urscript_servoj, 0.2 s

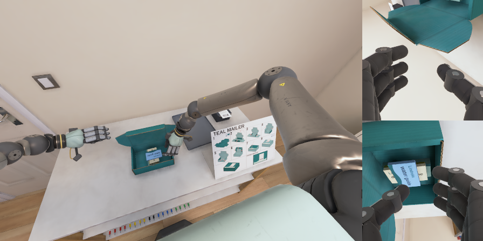R joints 91 37 -125 99 -30 7 -23, 522 -88 940, 4 47 -88, -100 9 0, 30, tips 0 -26 145, 23 21 147, 0 21 146, -23 21 147. L joints 85 57 -115 84 -7 39 39, 630 194 1061, 24 -85 -47, 30 52 -80, 37, tips 0 28 145, 23 -27 147, 0 -27 147, -23 -27 147. Torso joints 872. Base. Head -20 47. Camera 131 -27 1598, 64 -23 -73, -34 -94 0
servoj([1.5960, 0.6407, -2.1796, 1.7311, -0.5321, 0.1269, -0.4089]) # right
rq_move(194) # right
set_thumb([0.000, -0.026, 0.145]) # right
set_index([0.023, 0.021, 0.147]) # right
set_middle([0.000, 0.021, 0.146]) # right
set_ring([-0.023, 0.021, 0.147]) # right
servoj([1.4899, 0.9868, -2.0158, 1.4692, -0.1274, 0.6874, 0.6753]) # left
rq_move(179) # left
set_thumb([0.000, 0.028, 0.145]) # left
set_index([0.023, -0.027, 0.147]) # left
set_middle([0.000, -0.027, 0.147]) # left
set_ring([-0.023, -0.027, 0.147]) # left
set_torso([0.872])
set_base([0.000, 0.000, 0.0000])
set_head([-0.3486, 0.8197])

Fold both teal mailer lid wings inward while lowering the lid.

servoj([1.6221, 0.7509, -2.1818, 1.7063, -0.5293, 0.2110, -0.4665]) # right
rq_move(179) # right
set_thumb([0.000, -0.031, 0.145]) # right
set_index([0.023, 0.026, 0.147]) # right
set_middle([0.000, 0.026, 0.146]) # right
set_ring([-0.023, 0.026, 0.146]) # right
servoj([1.5952, 0.9068, -2.1340, 1.4241, -0.1980, 0.7108, 0.4155]) # left
rq_move(174) # left
set_thumb([0.000, 0.030, 0.145]) # left
set_index([0.023, -0.029, 0.147]) # left
set_middle([0.000, -0.029, 0.147]) # left
set_ring([-0.023, -0.029, 0.147]) # left
set_base([0.000, 0.000, -0.0001])
